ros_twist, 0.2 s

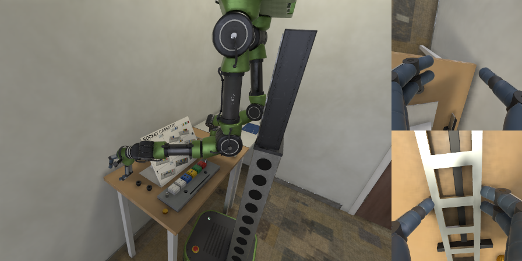R 252 -339 825, 0 1 -100, 18 98 1, 62, tips 0 -40 145, 12 40 147, -12 40 147. L 520 355 962, 48 14 -86, 87 -1 48, 62, tips 0 40 145, 12 -39 146, -12 -39 147. Base. Camera -80 851 1568, 34 -82 -46, -91 -41 6

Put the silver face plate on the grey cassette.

right_twist: {linear: {x: 0.000, y: 0.056, z: 0.092}, angular: {x: -0.04, y: -0.04, z: -0.18}}
right_gripper: {position: 0.047}
right_thumb: {thumb_x: 0.000, thumb_y: 0.000, thumb_z: 0.000}
right_index: {index_x: 0.000, index_y: 0.000, index_z: 0.000}
right_middle: {middle_x: 0.000, middle_y: 0.000, middle_z: 0.000}
left_twist: {linear: {x: 0.000, y: 0.000, z: 0.000}, angular: {x: 0.00, y: 0.00, z: 0.00}}
left_gripper: {position: 0.062}
left_thumb: {thumb_x: 0.000, thumb_y: 0.000, thumb_z: 0.000}
left_index: {index_x: 0.000, index_y: 0.000, index_z: 0.000}
left_middle: {middle_x: 0.000, middle_y: 0.000, middle_z: 0.000}
cmd_vel: {linear: {x: 0.000, y: 0.000}, angular: {z: 0.00}}
